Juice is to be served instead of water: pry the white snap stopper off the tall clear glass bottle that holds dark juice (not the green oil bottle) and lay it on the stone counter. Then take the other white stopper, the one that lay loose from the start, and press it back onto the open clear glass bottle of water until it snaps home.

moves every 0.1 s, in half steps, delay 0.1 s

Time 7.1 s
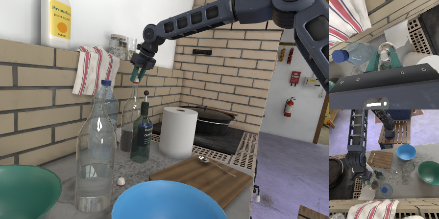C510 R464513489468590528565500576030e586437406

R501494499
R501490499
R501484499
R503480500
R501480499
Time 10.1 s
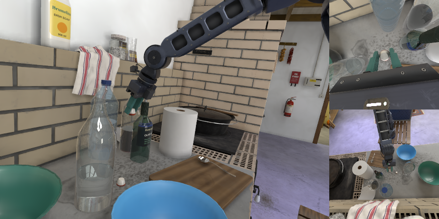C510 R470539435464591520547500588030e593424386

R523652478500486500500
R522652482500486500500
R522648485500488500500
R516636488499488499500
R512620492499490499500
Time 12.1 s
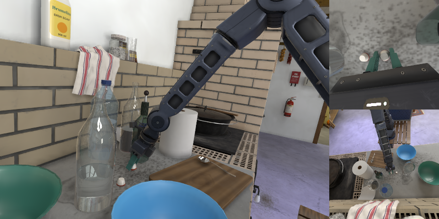C510 R477593429462592513534501594030e571440399

R501532501
R500524500500500500529
R500516500
hold
hold
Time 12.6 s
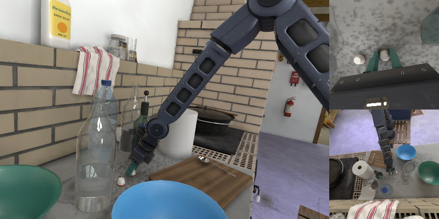C510 R477599429462592513534501594030e567443399

hold
hold
hold
hold
R500494500
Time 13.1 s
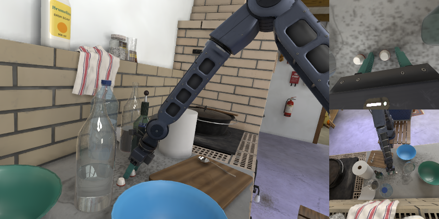C510 R477600429462592513534500594059e567443399

R503484500
R504464498
R505448494
R500438479500498500500
R492438458500494500500e537468480
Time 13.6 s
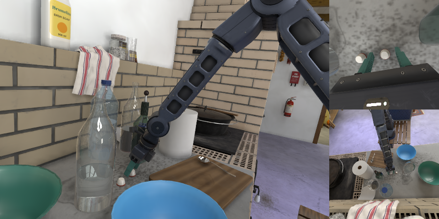C510 R477597429462592513534501594059e570441399

R478454432500490500500e517476472
R468472412500486500500
R465492410500486500500
R472504424500486500500
R482512449
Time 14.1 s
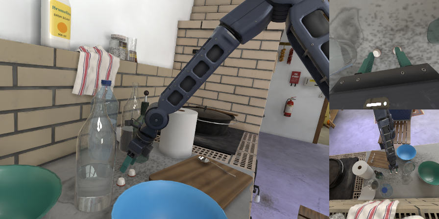C510 R474588419461592511529500596059e572437393

R490518472
hold
hold
hold
hold
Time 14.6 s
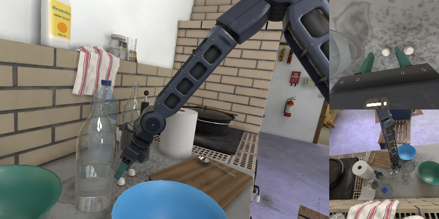C510 R471590411461592509524500597059e569437391

hold
hold
hold
hold
hold
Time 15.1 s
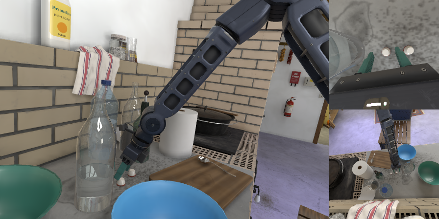C510 R471591411461592509524500597059e569437391

R499502499
hold
hold
R500500500
hold
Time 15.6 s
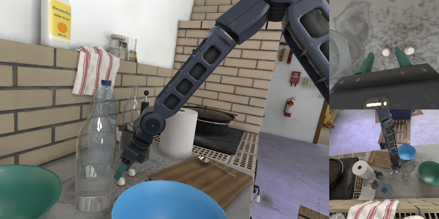C510 R471591411461592509524500597059e569438391

hold
R499508501
R497518503
R495530503
R493538505
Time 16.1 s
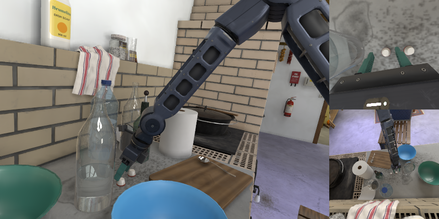C510 R471592411461592509524500597059e568438391

R493538505
R495534506
hold
R497512503
hold
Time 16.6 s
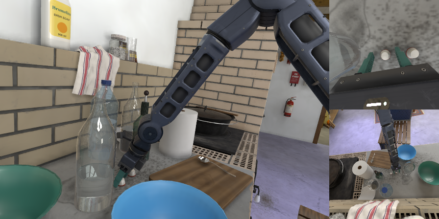C510 R470599411461592509524501597059e563442391

R499502501500500500460
R500500500500500500460
R500500500500500500460
hold
R500498500500500500460
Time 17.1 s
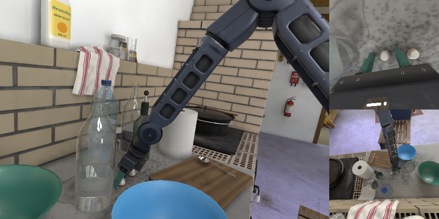C510 R469599412461592509524501597046e562442391

R500498500500500500471
hold
hold
R501490499
R504478498
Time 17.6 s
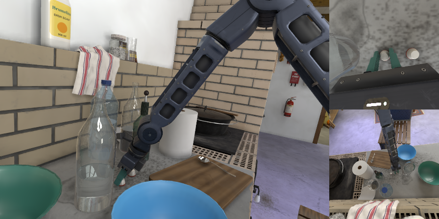C510 R469599412461592509524501597028e562442391

R512456492
R522436487
R537412477
R551396468
R563384460
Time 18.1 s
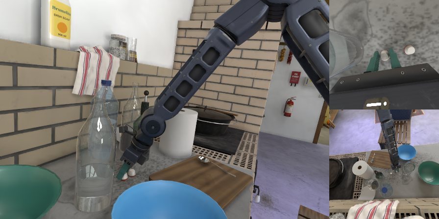C510 R472591410461591509524500597028e569437390

R568380457
R568376454
R565376451
R561372450
R553370450e621446431
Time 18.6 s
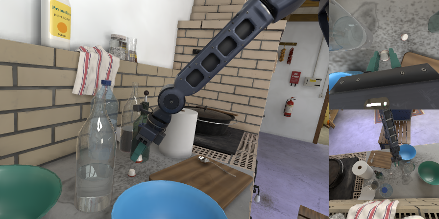C510 R484568402460591509524500597028e592423381

R544368451e613452422
R533364451e601458408
R519362452499498499500
R505360453
R485362457
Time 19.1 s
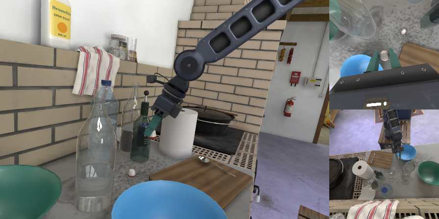C510 R493542393461591509524500597028e613413365

R468364458
R446368462
R429376466
R411388471
R397400477
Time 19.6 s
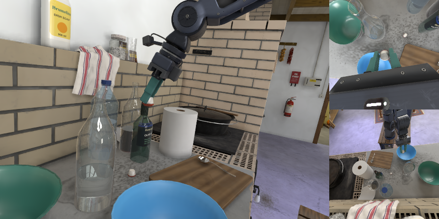C510 R488519386461592509523501597028e619411352

R383416481
R375432484
R380454489
R392474494
R416490497
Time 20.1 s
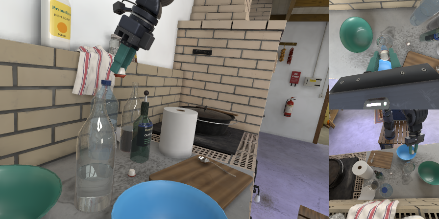C510 R467502382461592508523501597028e608414365

R442500499
R467504500
hold
hold
hold
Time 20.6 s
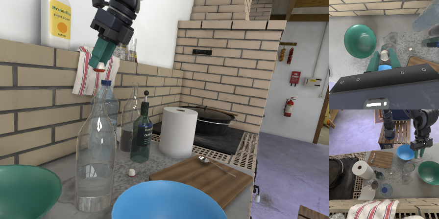C510 R454500381461592509523501597028e599418372

hold
hold
hold
R501506501
R503514503
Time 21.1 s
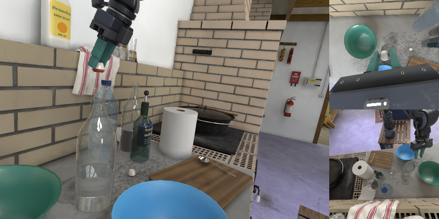C510 R453500381461592508523501597028e598418372

R505528507
R508540510
R509546511500498500500e499504516
R509544508
R507536507
